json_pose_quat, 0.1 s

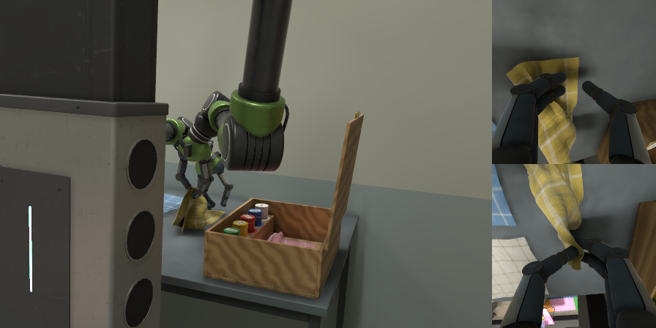R 479 99 906, 0 0 -100, 0 -100 0, 0, tips 0 -2 140, 12 9 145, -12 10 145. L 625 95 844, 0 -25 -97, 0 -97 25, 24, tips 0 21 145, 12 -20 146, -12 -20 146. Base. Camera -559 -438 1200, 92 35 -18, 36 -93 5
{"right": {"position": [0.479, 0.099, 0.906], "rotation": [0.001, 1.000, 0.000, 0.001], "gripper": 0.000, "thumb": [0.000, -0.002, 0.140], "index": [0.012, 0.009, 0.145], "middle": [-0.012, 0.010, 0.145]}, "left": {"position": [0.625, 0.095, 0.844], "rotation": [0.126, 0.992, -0.002, -0.001], "gripper": 0.024, "thumb": [0.000, 0.021, 0.145], "index": [0.012, -0.020, 0.146], "middle": [-0.012, -0.020, 0.146]}, "base": [0.000, 0.000, 0.000]}

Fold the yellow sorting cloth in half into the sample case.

{"right": {"position": [0.480, 0.098, 0.906], "rotation": [0.002, 1.000, 0.000, 0.000], "thumb": [0.000, 0.011, 0.133], "index": [0.012, -0.004, 0.138], "middle": [-0.012, -0.004, 0.139]}, "left": {"position": [0.625, 0.095, 0.832], "rotation": [0.126, 0.992, -0.002, 0.000], "middle": [-0.012, -0.020, 0.147]}}
